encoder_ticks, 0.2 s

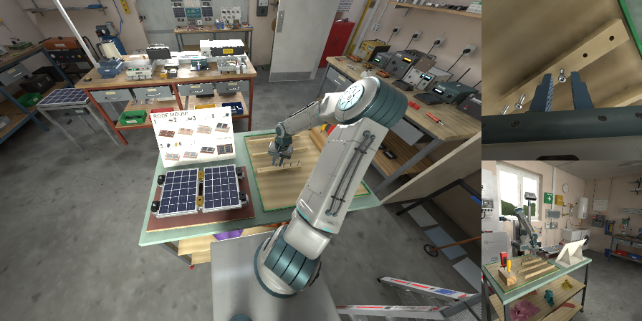R joints 47 40 38 112 -37 41 -136, 505 -145 82, -1 0 -100, 51 86 0, 23. Torso joints 609. Base. Camera 1 137 737, 64 -11 -76, -17 -99 0
2585,2502,2477,3325,1627,2515,496,23,609,0,0,2048

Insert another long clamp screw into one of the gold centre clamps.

2577,2513,2466,3326,1616,2503,504,23,609,0,0,2048
